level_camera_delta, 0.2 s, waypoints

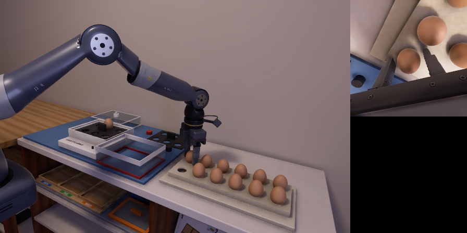R 79 381 743, 0 100 0, 38 0 -93, 56. Base. Camera 426, 2 29 96, 100 -6 0

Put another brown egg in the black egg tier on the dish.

R500500500500500500481 B500500500
